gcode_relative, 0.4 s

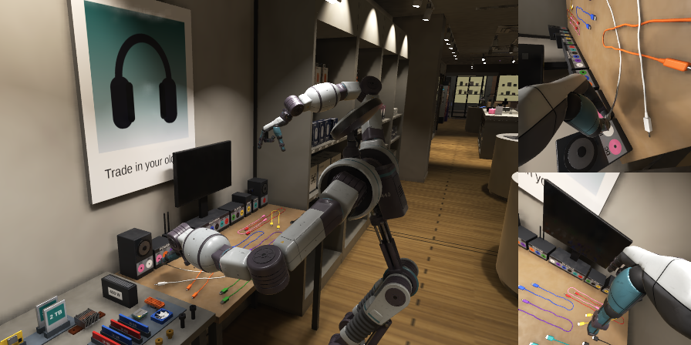R 583 -141 509, 0 0 -100, 100 0 0, 85, tips 21 -14 152, 22 129 153, 8 55 93. L 757 500 79, 74 21 -64, -12 98 18, 0, tips 18 -44 153, 24 -70 155, 9 -56 79. Base. Camera -320 1540 835, 49 -84 -24, -86 -50 1

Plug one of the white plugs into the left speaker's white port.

T1 G91 G1 X0.0 Y0.0 Z0.0 A0.0 B0.0 C0.0 S85.7
T2 G91 G1 X31.9 Y2.0 Z-19.9 A1.4 B0.3 C-4.4 S0.0
T2 M100 (thumb) -0.3 4.1 2.2
T2 M100 (index) -0.9 -4.4 2.8
